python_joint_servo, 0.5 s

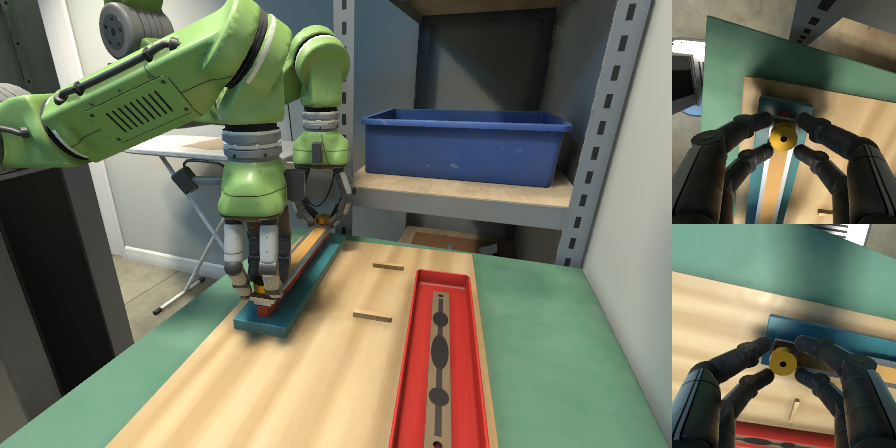R joints -7 -15 40 86 122 145 31, 437 -155 72, 0 0 -100, -15 99 0, 22, tips 19 -19 146, 18 19 147, -18 19 147, -18 -18 147. L joints -18 -8 40 77 126 140 -32, 457 73 72, 0 0 -100, 100 7 0, 22, tips 19 19 146, 18 -19 147, -18 -18 147, -18 18 147. Torso joints 812. Base. Camera 598 -518 297, -18 91 -37, 98 19 -1
right.servo_j([-0.119, -0.256, 0.692, 1.504, 2.137, 2.526, 0.534])
right.gripper.move(0.022)
right.move_thumb(0.019, -0.019, 0.146)
right.move_index(0.018, 0.019, 0.147)
right.move_middle(-0.018, 0.019, 0.147)
right.move_ring(-0.018, -0.018, 0.147)
left.servo_j([-0.319, -0.148, 0.706, 1.348, 2.198, 2.446, -0.558])
left.gripper.move(0.022)
left.move_thumb(0.019, 0.019, 0.146)
left.move_index(0.018, -0.019, 0.147)
left.move_middle(-0.018, -0.018, 0.147)
left.move_ring(-0.018, 0.018, 0.147)
torso.move(0.812)
base.move(0.000, 0.000, 0.000)

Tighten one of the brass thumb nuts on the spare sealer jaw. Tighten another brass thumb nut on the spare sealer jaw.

right.servo_j([-0.116, -0.345, 0.866, 1.374, 2.209, 2.434, -0.474])
right.move_index(0.018, 0.019, 0.146)
right.move_middle(-0.018, 0.019, 0.146)
left.servo_j([-0.320, -0.068, 0.542, 1.468, 2.138, 2.524, 0.412])
left.gripper.move(0.021)
left.move_thumb(0.019, 0.019, 0.147)
left.move_index(0.018, -0.019, 0.146)
left.move_middle(-0.018, -0.019, 0.146)
